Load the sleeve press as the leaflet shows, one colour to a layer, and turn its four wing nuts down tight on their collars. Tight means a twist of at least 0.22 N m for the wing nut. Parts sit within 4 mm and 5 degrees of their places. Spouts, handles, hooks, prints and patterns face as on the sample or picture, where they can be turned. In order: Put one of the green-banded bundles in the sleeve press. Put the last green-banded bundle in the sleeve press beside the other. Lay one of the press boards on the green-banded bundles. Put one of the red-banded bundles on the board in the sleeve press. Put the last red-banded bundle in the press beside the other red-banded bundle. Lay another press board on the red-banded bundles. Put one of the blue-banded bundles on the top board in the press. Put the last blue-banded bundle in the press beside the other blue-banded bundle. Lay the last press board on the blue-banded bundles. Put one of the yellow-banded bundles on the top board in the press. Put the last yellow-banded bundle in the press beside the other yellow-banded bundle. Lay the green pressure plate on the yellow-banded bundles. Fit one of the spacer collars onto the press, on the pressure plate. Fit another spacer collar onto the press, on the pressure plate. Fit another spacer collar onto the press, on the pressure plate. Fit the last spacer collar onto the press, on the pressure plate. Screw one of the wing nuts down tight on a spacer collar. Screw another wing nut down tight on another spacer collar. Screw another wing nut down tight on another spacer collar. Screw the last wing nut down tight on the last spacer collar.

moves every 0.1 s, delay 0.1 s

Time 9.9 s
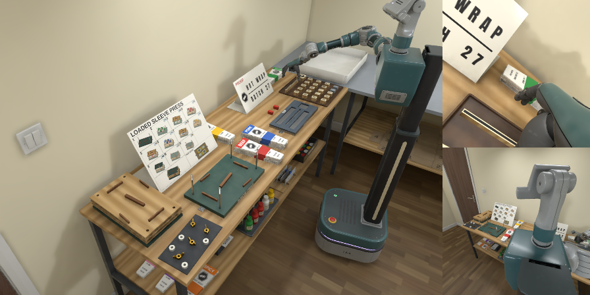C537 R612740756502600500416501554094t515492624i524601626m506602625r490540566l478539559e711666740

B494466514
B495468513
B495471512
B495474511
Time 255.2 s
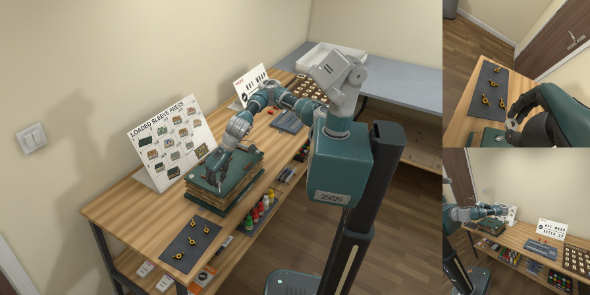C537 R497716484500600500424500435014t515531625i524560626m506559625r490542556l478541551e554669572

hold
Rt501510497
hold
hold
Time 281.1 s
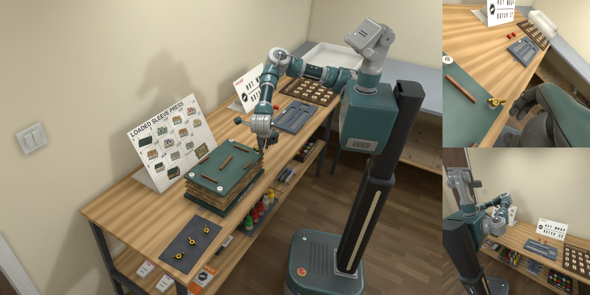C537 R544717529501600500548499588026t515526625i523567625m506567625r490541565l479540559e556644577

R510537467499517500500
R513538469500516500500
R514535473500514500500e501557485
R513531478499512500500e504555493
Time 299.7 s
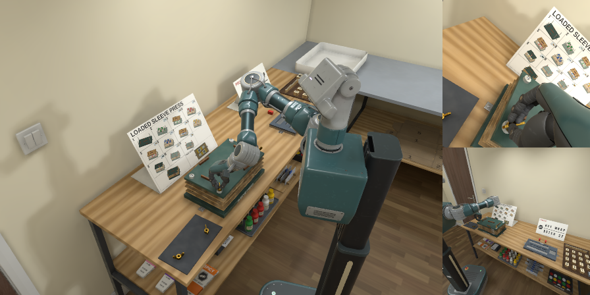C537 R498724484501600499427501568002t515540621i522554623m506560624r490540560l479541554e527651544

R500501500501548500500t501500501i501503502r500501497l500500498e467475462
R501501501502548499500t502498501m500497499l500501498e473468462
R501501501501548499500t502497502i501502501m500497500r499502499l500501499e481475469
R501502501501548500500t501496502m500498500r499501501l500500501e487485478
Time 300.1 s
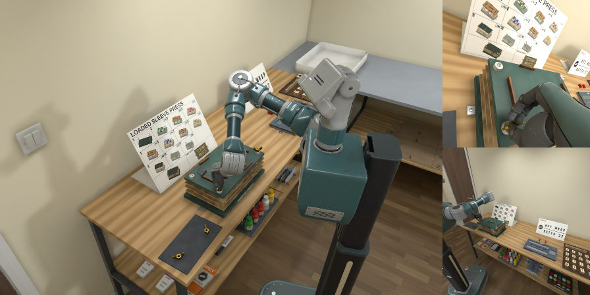C537 R497723485501600500484500599005t513539622i523557625m507561625r490541557l478541552e516641530

R501502501501548500500t502496501i500502500r500500503l501499503e491492485
R502502500500548500500t502495501r500499504
R502502500500548500500l501499503
R502502500500548499500r500500503e501510505
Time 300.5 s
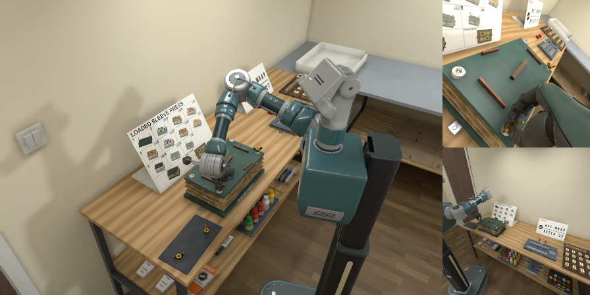C537 R497723485500600500548500588008t512537622i523559625m507561626r490541561l479540555e514640527

R502502499500548499500t503496502r500500502l500499502
R501502499500548500500m500499500r500500502
R501502499500548500500i500501501l500500501
R501502499500549500500l500500501
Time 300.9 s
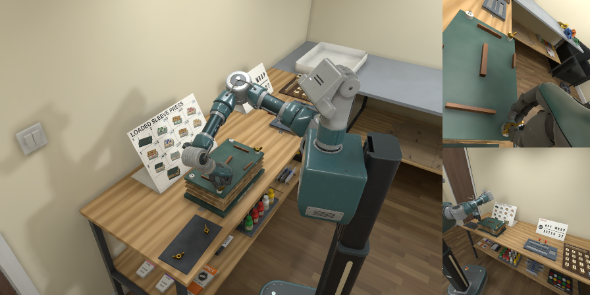C537 R498723486501600500592499539009t511537623i523559625m507562626r490541563l479539557e517644532

R501502498500549500500
R501502499500548500500m499498499r500499501
R501502499499548501500
R501502499500548501500
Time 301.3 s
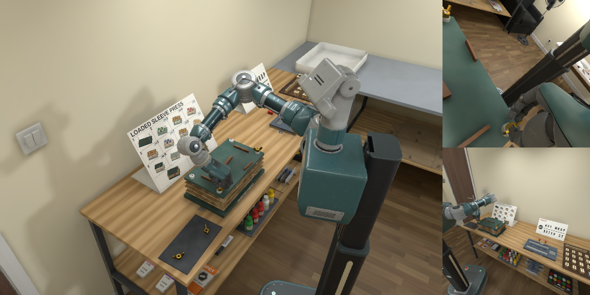C537 R499723485500600500597500475009t511537623i523560626m507562626r490540564l478539558e524646541

R501502498500549500500
R500502498500549500500t505496501
R500502499499549501500
R500502499500543501500
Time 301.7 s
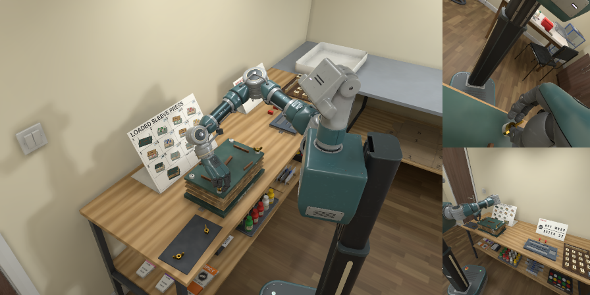C537 R499723485500600500560500420010t510536623i523560626m507562626r490540565l478539558e537647552

R500502500500536500500
R499502500500523500500
R500501500499511501500
hold
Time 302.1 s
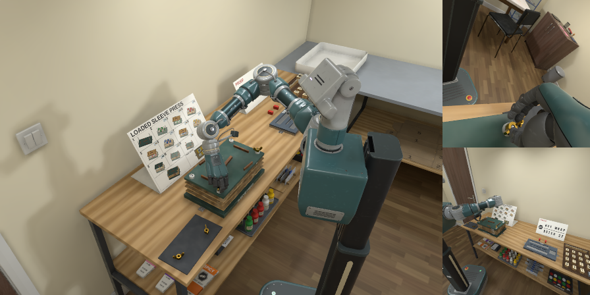C537 R499723485500600500530500405010t510536623i523560626m507563626r490540565l478539558e545647556

hold
R499502500500509500500
R499501499500519500500e514494506
R500501500500529500500
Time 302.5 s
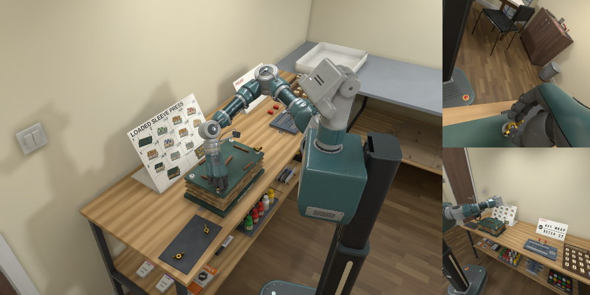C537 R499723484500600499519499402011t510536623i523560626m507563626r490540565l478539558e547647557

R500501499500533501500
R500501499500531501500e523500509
R499501500500526501500t507496502i500502500m499499499
R498502501500516500500
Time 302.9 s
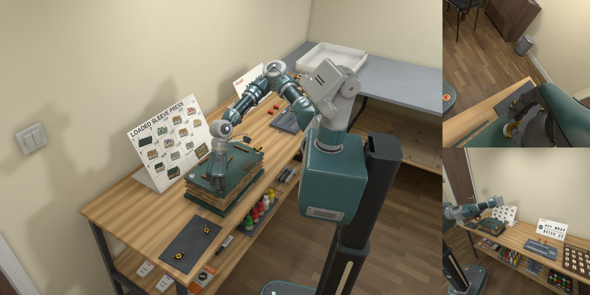C537 R500723484500600500479500402012t504535622i523560626m508565626r490540565l478539558e555645560

R497502501
hold
R497501501500503501500
hold
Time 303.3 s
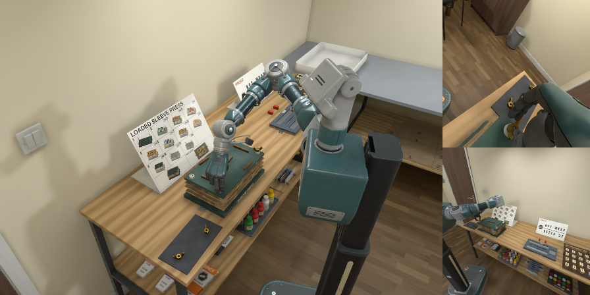C537 R500723484501600500475500403013t503536622i524562626m509565626r490540565l478539558e555644560

hold
R497502502501481501500t511496502i500501500l501500501e494519501
R497502503501459501500t510495502i500502500m498499499r500500501
R497502503499448500500t510493502i500503500m498501499l500500501
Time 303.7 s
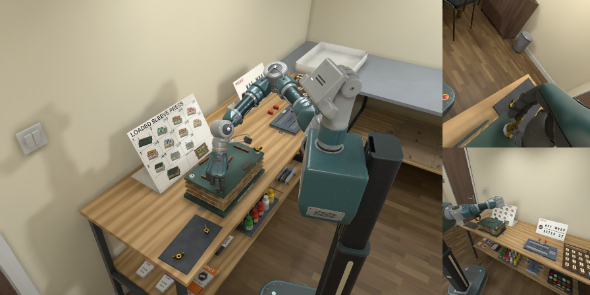C537 R499724484500600501501501400013t507536622i524563626m508565626r490540565l479539559e551650560

R499501501499449500500t508491502i500504499m499502499r500500501l500500501
R500499499499463500500t504494501i500503500m499502500
R501497498500478500500
R501496500500487500500
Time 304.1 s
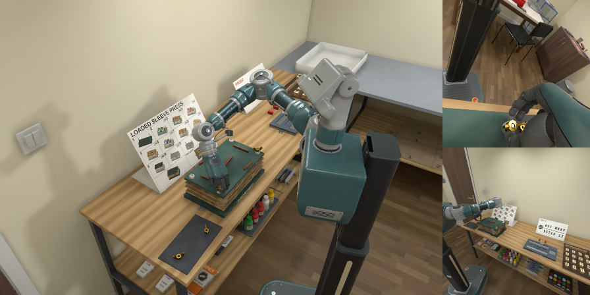C537 R498724485500600499552499415025t515527624i524567626m506567625r490540566l479539560e540652554

R501497500500489500500
R500497499500490500500
R500496498500490500500
R500495498500490500500
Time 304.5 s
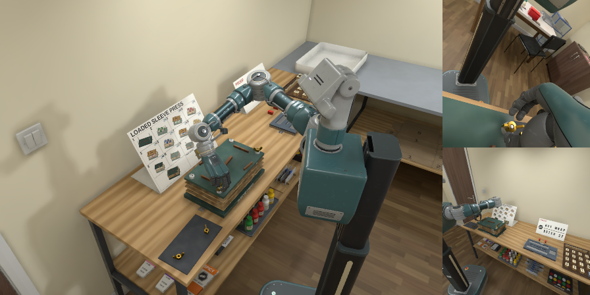C537 R499722485501600499565499424025t515526624i524567626m506567625r490540566l479539560e537652552

R501494499501489501500
R501492499501488501500
R500489499500488500500e491493493
R499490497500489499500
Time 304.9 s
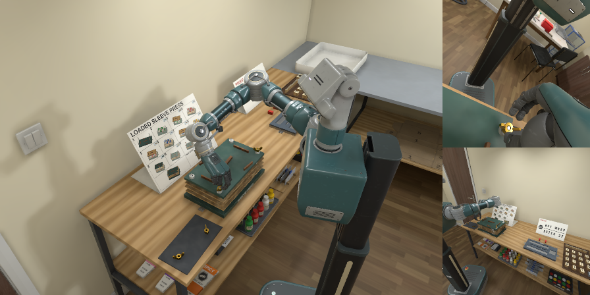C537 R498719485500600499576499435025t515526624i524567626m506567625r490540566l479539560e534650550

R498493494500490500500
R496496490500488500500
R494497488500484500500
R493498486501482500500
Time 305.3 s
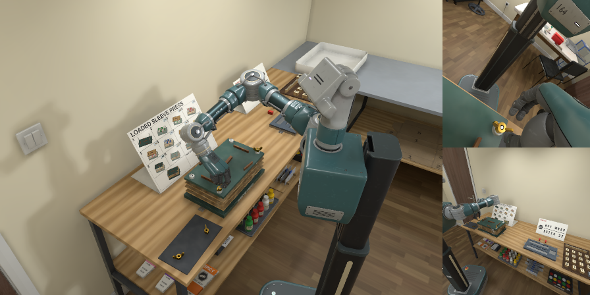C537 R497717482500600499587499450025t515526624i524567626m506567625r490540566l479539560e528649545

R493498485501481500500
R493498485500480500500e479492477
R493498486500480500500
R493498486500481501500
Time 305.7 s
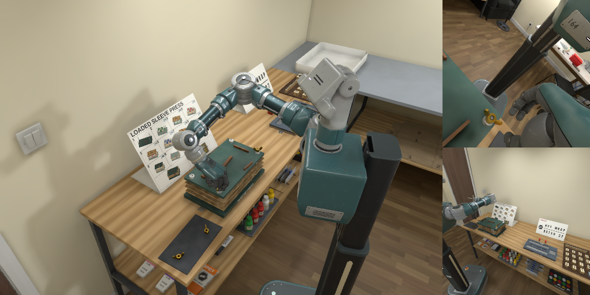C537 R493716477501600499597499476025t515526624i524567626m506567625r490540566l479539560e519646536

R493498486500481500500
R493498486500480500500
R493499485500480500500
R493500485500481501500
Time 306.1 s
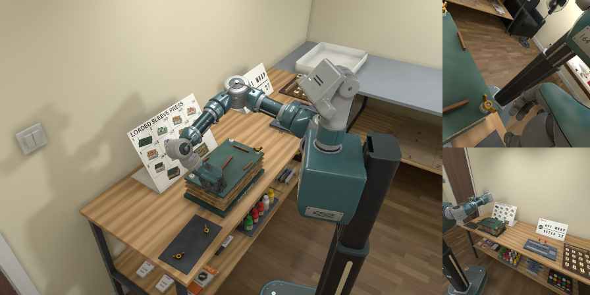C537 R490716471501600499600499503025t515526624i524567626m506567625r490540566l479539560e513646527

R493500485501481500500
R492500486501480500500
R492501485500480500500
R492502486500481501500
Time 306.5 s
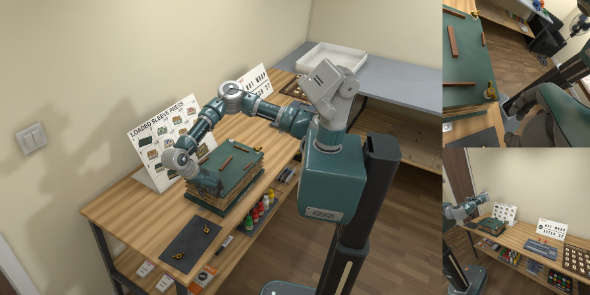C537 R487716466501600499595499531025t515526624i524567626m506567625r490540566l479539560e507647517

R492502486500481500500
R492502486500481500500
R491503485500480500500
R491504486500480501500e492496476
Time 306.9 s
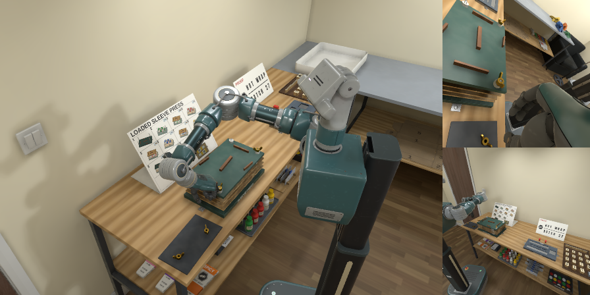C537 R483717460501600499583499555025t515526624i524567626m506567625r490540566l479539560e504647508

R491505486500480501500e493493475
R491505486500481501500e494495477
R491506486500481500500
R491506486500481500500
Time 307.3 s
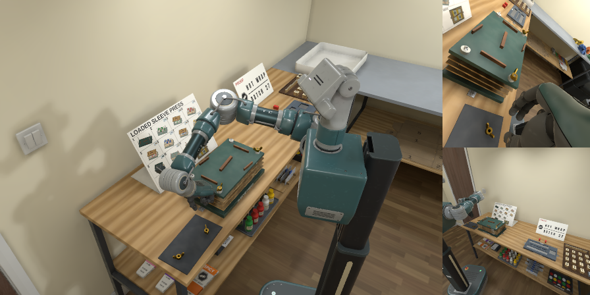C537 R479719455501600499565500576025t515526624i524567626m506567625r490540566l479539560e502645499

R491508486500480500500e495511483
R491509486500480501500e496516488
R492510486500480501500e496520489
R492510486500481501500e497519490
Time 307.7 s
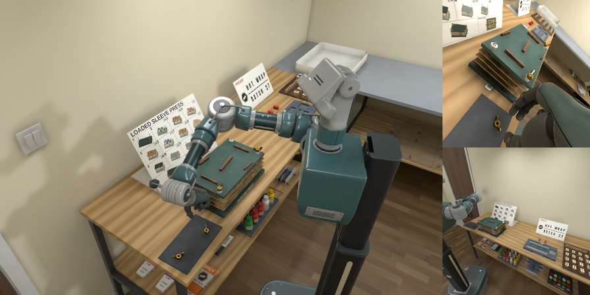C537 R475723449501600499541500591025t515526624i524567626m506567625r490540566l479539560e500651493

R492511486501481500500e498520490
R491512486500481500500e498519490
R491513486500480500500
R491513486500480501500
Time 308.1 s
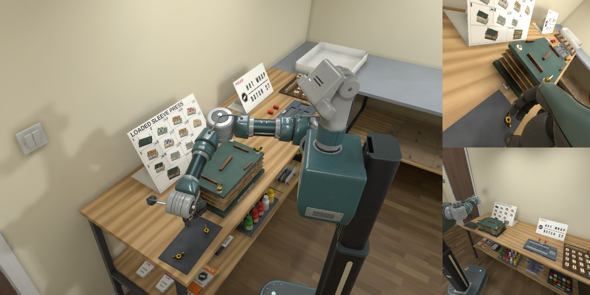C537 R471728444502600500515500599025t515526624i524567626m506567625r490540566l479539560e499658489

R492515485500480501500
R492516486500481501500
R491517486500481500500
R491517486500481500500e503544500
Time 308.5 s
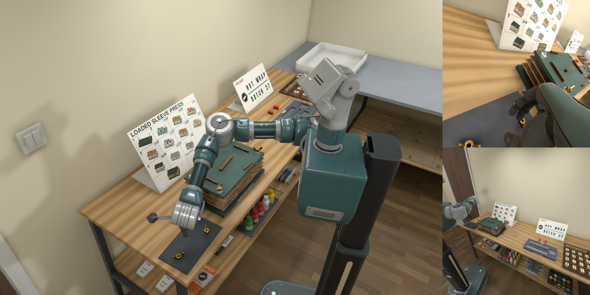C537 R467735438501600501487500599025t515526624i524567626m506567625r490540566l479539560e499659484

R492516485500480500500e504547503
R492518488499481501500e504535501
R491516487500481501500e503518497
R493517487500482501500e504520499
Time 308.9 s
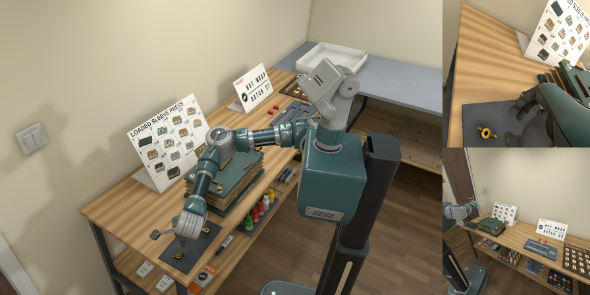C537 R463742433501600501460500592025t515526624i524567626m506567625r490540566l479539560e500674484

R494516488500484501500e504519498
R496516492499489501500e505520500
R498515495499494500500e505520500
R499509498e504514500
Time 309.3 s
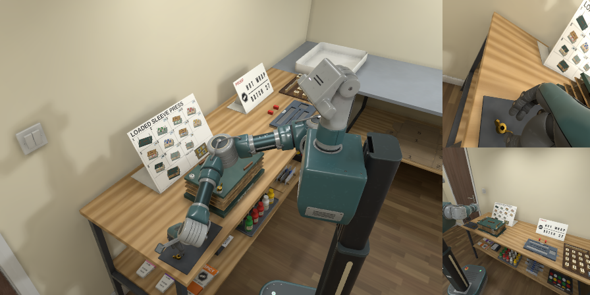C537 R461748429501600500445500584025t515526624i524567626m506567625r490540566l479539560e502682483

hold
hold
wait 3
R501500501
hold
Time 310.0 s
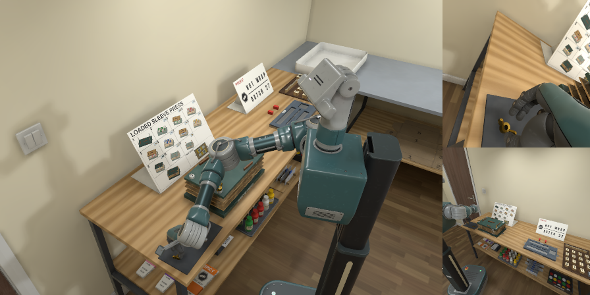C537 R461749429501600500445500583025t515526624i524567626m506567625r490540566l479539560e503683483

R502499501
hold
R501499500
hold
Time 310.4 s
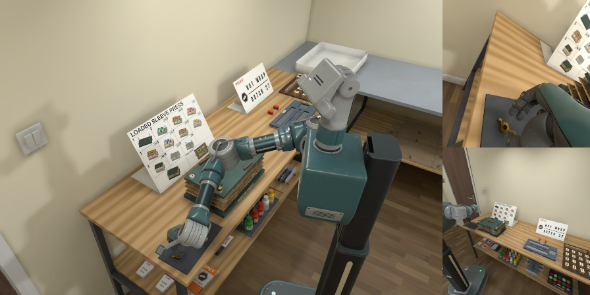C537 R461749430501600500445500583025t515526624i524567626m506567625r490540566l479539560e503683484

R500500500500501500500
R501501500500503500500e502507497
R501503499501506500500e504513494
R501506499501509500500
R501509499500510500500
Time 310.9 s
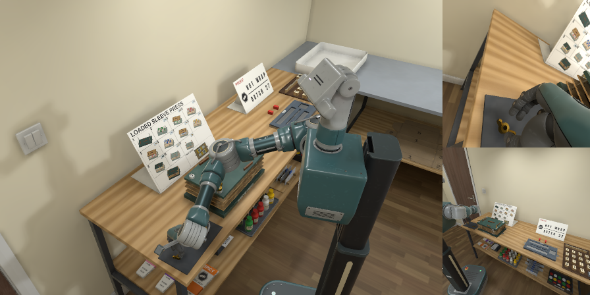C537 R461750430501600501450500587025t515526624i524567626m506567625r490540566l479539560e504687481

R501511500500509501500
R502513500500506500500e505512493
R501513500
R501510500
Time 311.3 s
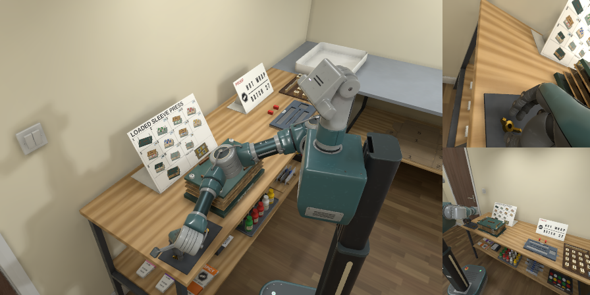C537 R461755429502600501460500591025t515526624i524567626m506567625r490540566l479539560e505691479

R501505500
hold
hold
R501501500500500500500t500505500i500494500m500495500
hold
